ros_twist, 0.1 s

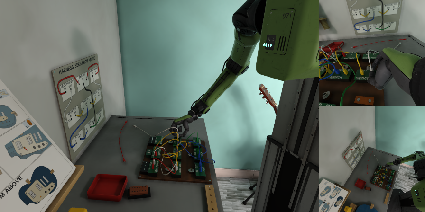R 223 -426 840, 39 51 -77, 83 -56 4, 0, tips 17 36 106, 19 55 109, 6 45 63, -10 43 56. Base. Camera 593 442 1412, -28 -88 -38, -95 31 -2

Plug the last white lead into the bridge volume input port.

twist: {linear: {x: 0.000, y: 0.000, z: 0.000}, angular: {x: 0.00, y: 0.00, z: 0.00}}
gripper: {position: 0.000}
thumb: {thumb_x: 0.000, thumb_y: 0.000, thumb_z: 0.000}
index: {index_x: 0.000, index_y: 0.000, index_z: 0.000}
middle: {middle_x: 0.000, middle_y: 0.000, middle_z: 0.000}
ring: {ring_x: 0.000, ring_y: 0.000, ring_z: 0.000}
cmd_vel: {linear: {x: 0.000, y: 0.000}, angular: {z: 0.00}}
